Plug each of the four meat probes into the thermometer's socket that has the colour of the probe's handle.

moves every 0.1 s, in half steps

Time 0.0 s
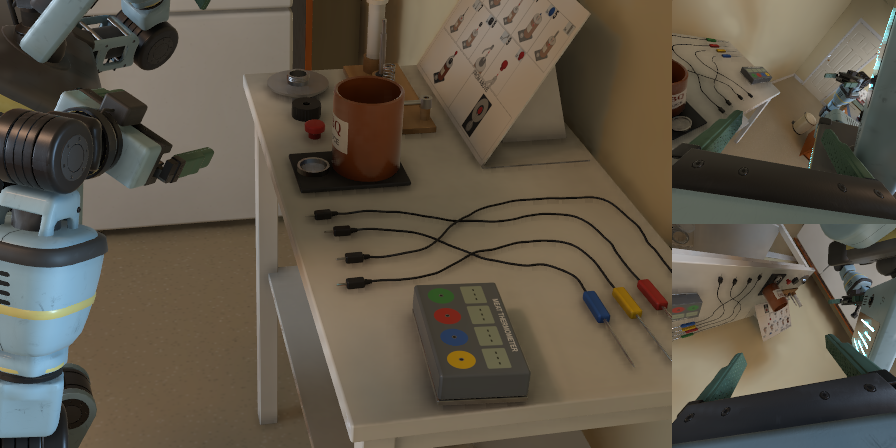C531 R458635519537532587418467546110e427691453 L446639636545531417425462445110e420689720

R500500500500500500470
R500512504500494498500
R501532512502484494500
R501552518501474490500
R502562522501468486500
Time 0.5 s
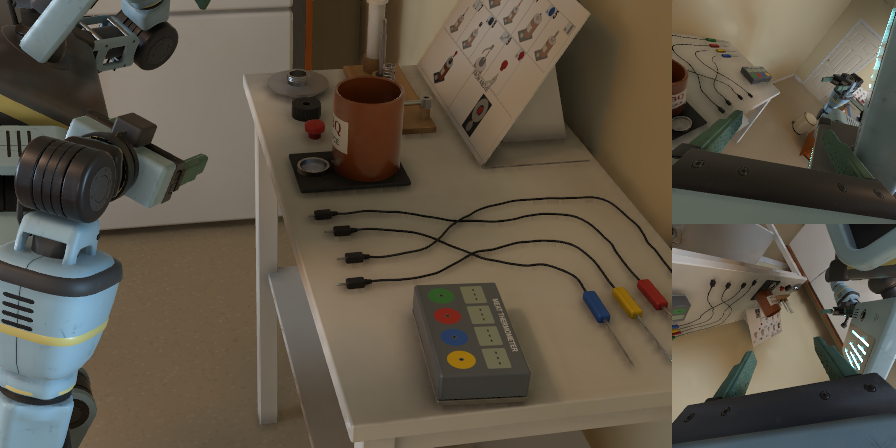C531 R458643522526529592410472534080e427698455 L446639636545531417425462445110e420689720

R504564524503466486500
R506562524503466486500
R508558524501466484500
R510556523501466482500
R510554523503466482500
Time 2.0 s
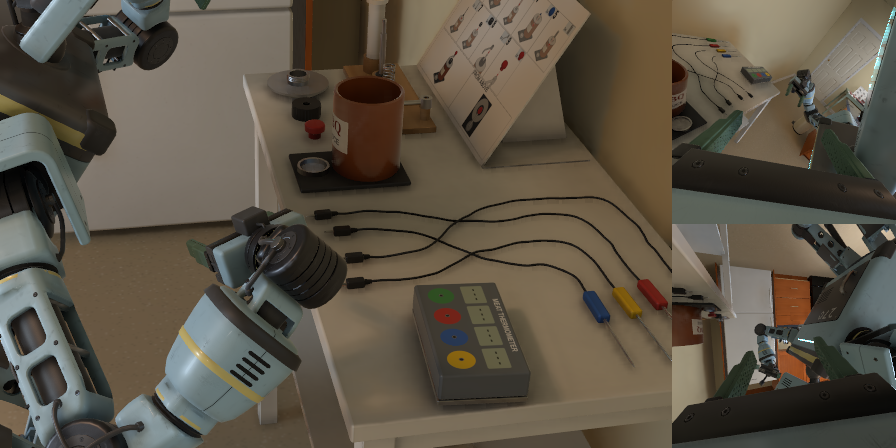C531 R471682542450533580421519442080e444711468 L446639636546531417425462445110e420689720

R536530525497468480500e566480531
R538528525497468480500e564468527
R540526523495468480500e562464530
R540524521495468480500e563466538
R542522523493468480500e563468546
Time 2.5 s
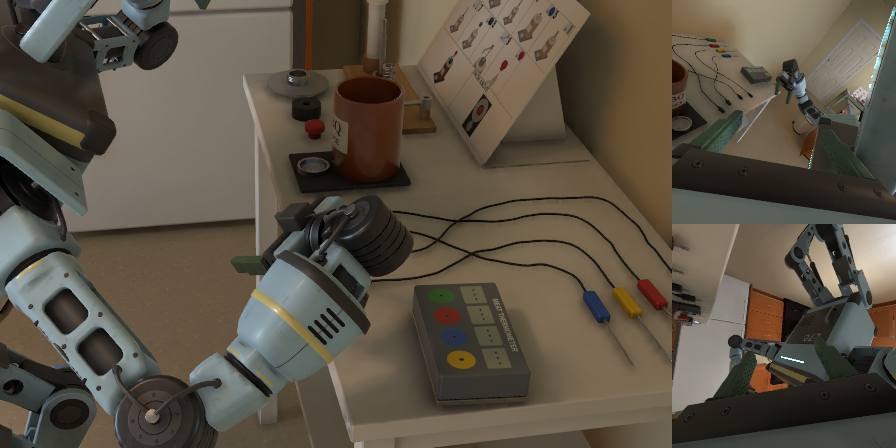C531 R482688548435547560447529420080e461703477 L446639636545531417425462445110e420688720

R542520521493468482500e559464544
R541518519493470482500e550446532
R541516517491472483500e544426521
R539514517491474483500e537414517
R539516515491476483500e534416522
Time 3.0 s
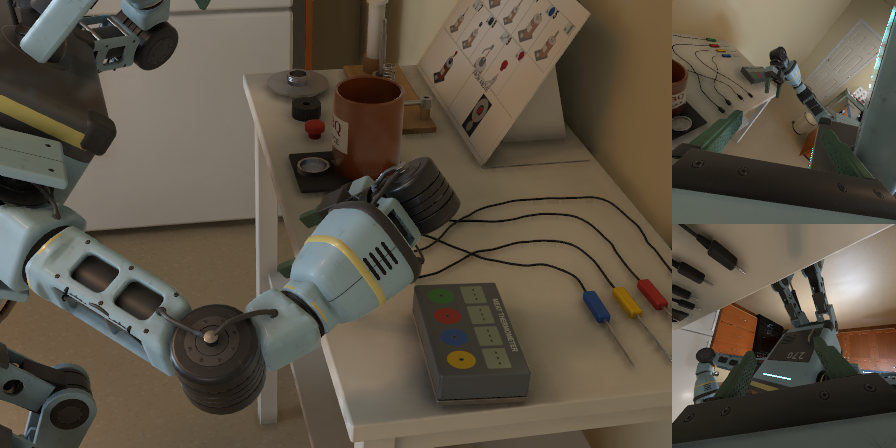C531 R493693554430561537475528407080e475687486 L446639636545531417425462445110e420689720

R543518515489474483500e535414534
R543520517487472483500e533418546
R547520517485472481500e530418554
R549522516482472479500e529424564
R551526516480472479500e527436574
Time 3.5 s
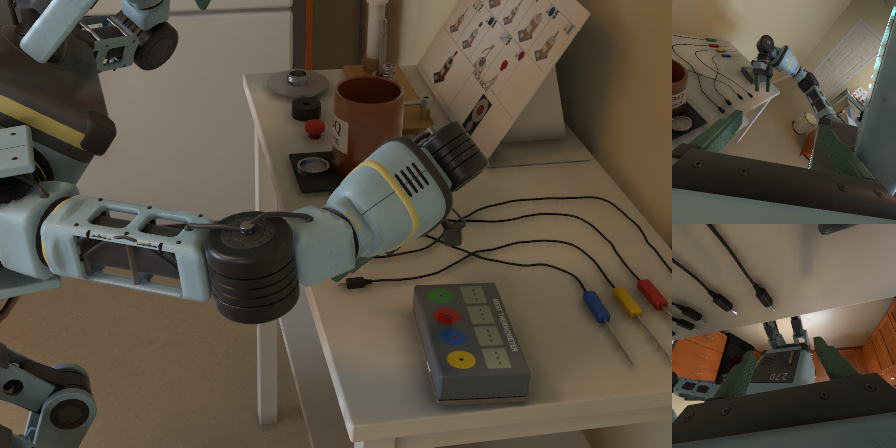C531 R506698558435575510504517401080e483666499 L446639636545531417425462445110e420689720

R551528514481472481500e524450577
R545530513479476483500e515468571
R537530509481482483500e514482559
R525520506487488489500e505490536
R510508503
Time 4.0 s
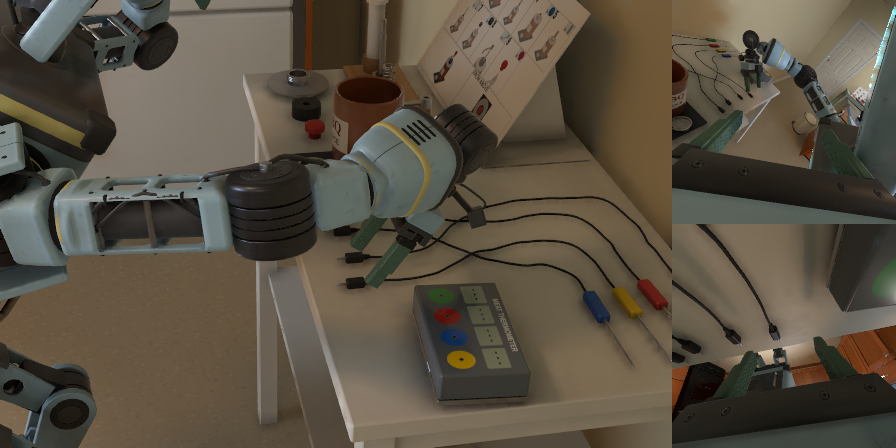C531 R516704561445583488522500402080e488657516 L446639636545531417425462445110e420689720

hold
hold
R496502502500500500460
R494502506500498500460e498492502
R492500507500498500460e496486500
R493500509500498500471e496486502
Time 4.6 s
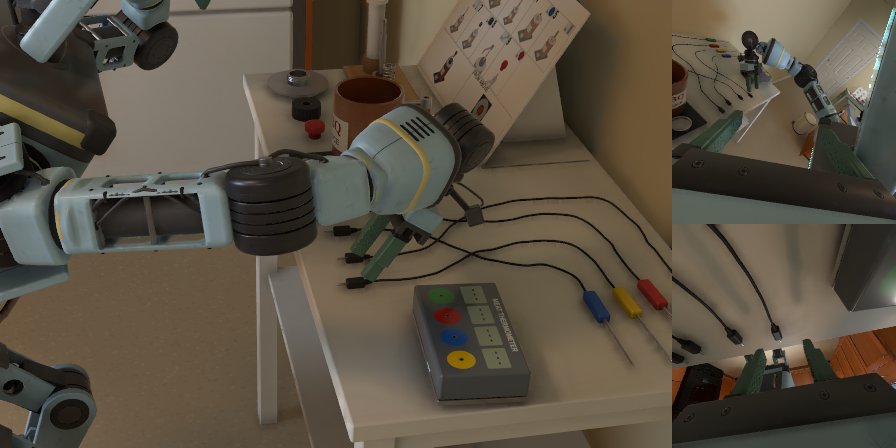C531 R515705562446583487523500403045e488656517 L446639636545531417425462445110e420689720

R492502507500498500500
R492502507
R494516504
R498532502
R500542500
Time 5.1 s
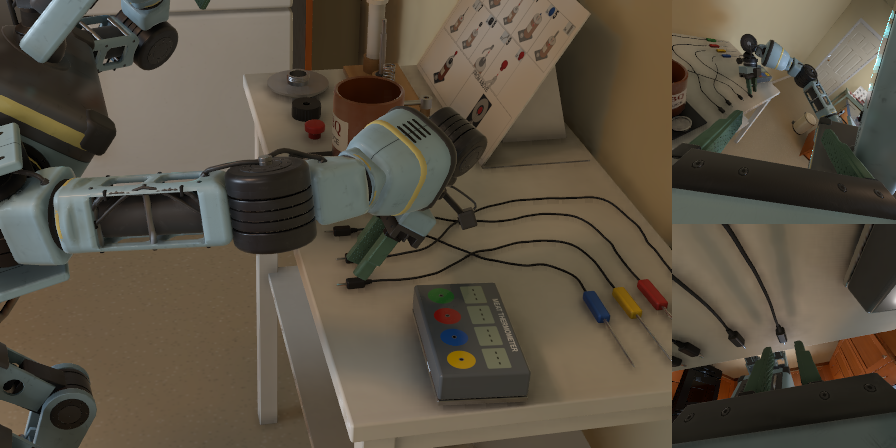C531 R513708563446583486524500403030e488657517 L446639636545531417425462445110e420689720

R502542500
R500534500
R500522500
R500518500
hold
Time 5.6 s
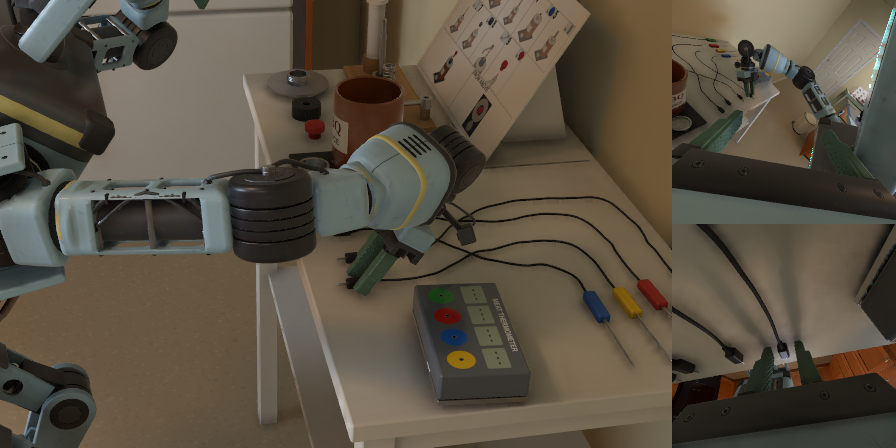C531 R513714563446583487524500403030e488660517 L446638636545531417425462445110e420689720

hold
R500512500500500500470
R500506500
R498504500
hold
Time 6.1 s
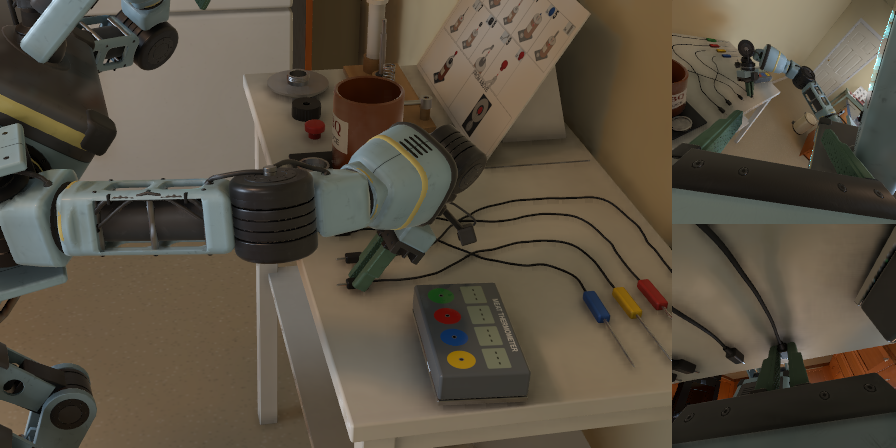C531 R514714563446583486524500403012e488660517 L446639636545531417425462445110e420689720

hold
R498500498500500498500
R500484496501500492500
R505464492503500484500
R513448483506502473500e481454457
